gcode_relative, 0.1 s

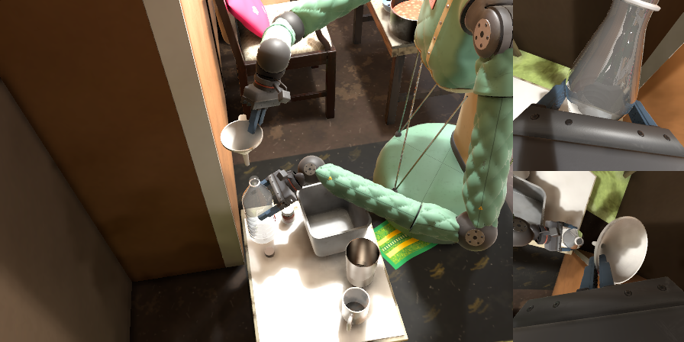R 747 282 879, 38 32 -87, 69 53 49, 6. L 774 303 556, 90 18 -41, 20 -98 0, 94. Camera 754 1245 1866, 0 -64 -77, -99 12 -10

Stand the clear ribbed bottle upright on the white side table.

T1 G91 G1 X0.0 Y0.0 Z0.0 A0.0 B0.0 C0.0 S6.2
T2 G91 G1 X0.1 Y-0.3 Z13.5 A0.0 B0.0 C0.0 S90.9
